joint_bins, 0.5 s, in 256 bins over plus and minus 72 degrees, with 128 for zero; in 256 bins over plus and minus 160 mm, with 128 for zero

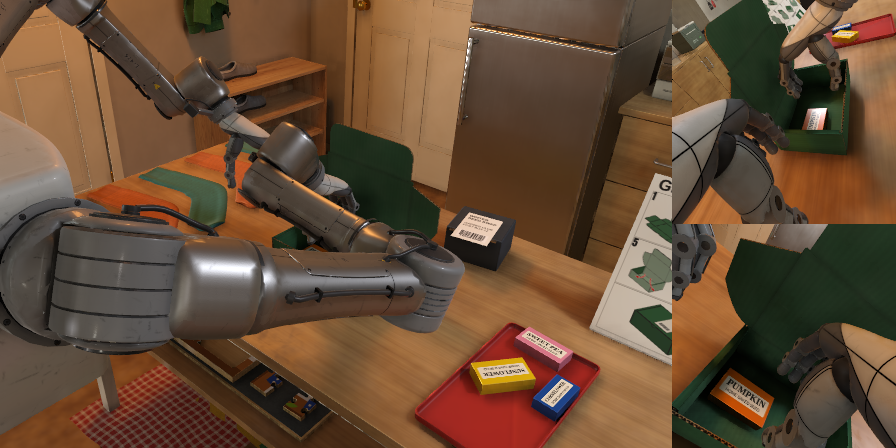R joints 63 27 -68 107 31 -93 85, 647 19 108, 1 0 -100, 100 0 1, 61, tips 12 12 134, 25 89 135, 6 90 135, -11 90 131. L joints 110 60 -145 98 18 24 89, 639 210 144, -14 -11 -98, -58 82 -1, 75, tips 11 -5 134, 25 -96 136, 6 -97 135, -12 -98 132. Torso joints 738. Base. Camera -106 -634 700, 67 55 -50, 65 -76 3

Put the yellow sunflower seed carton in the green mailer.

117 159 135 147 134 144 110 150 128 128 128 128 128 128 128 128 128 128 128 128 128 128 128 128 128 128 128 185 128 128 128 128 128 128 128 128 128 128 128 128 128 128 128 128
